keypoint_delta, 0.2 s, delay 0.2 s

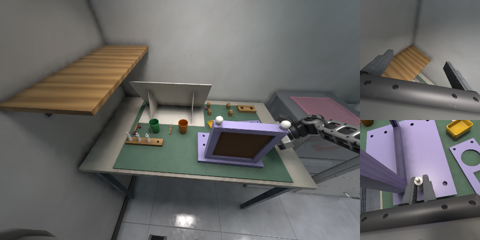R 360 486 318, -70 71 7, 10 0 99, 14. L -169 -231 427, -44 45 77, 87 0 50, 110. Base. Head 5 46. Camera 575, 0 72 69, 100 0 0

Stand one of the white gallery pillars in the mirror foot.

R501504501501501513499501487 L500500500
